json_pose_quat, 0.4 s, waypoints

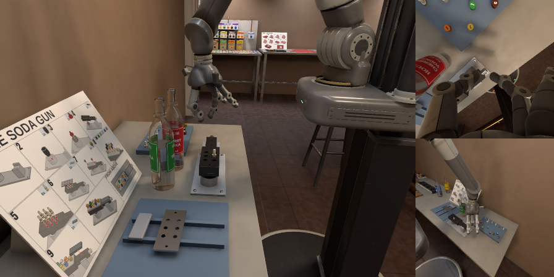R 461 -39 153, -6 -7 -100, -61 -79 9, 21, tips 0 -24 176, 30 124 157, 0 21 178, -30 122 160. Base. Camera 298 879 451, 15 -91 -39, -98 -17 2
{"arm": {"position": [0.461, -0.039, 0.153], "rotation": [0.042, 0.946, -0.322, -0.017], "gripper": 0.021, "thumb": [0.000, -0.024, 0.176], "index": [0.030, 0.124, 0.157], "middle": [0.000, 0.021, 0.178], "ring": [-0.030, 0.122, 0.160]}, "base": [0.000, 0.000, 0.000]}

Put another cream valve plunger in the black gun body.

{"arm": {"position": [0.564, -0.140, 0.118], "rotation": [0.039, 0.946, -0.323, -0.014], "ring": [-0.030, 0.126, 0.156]}}
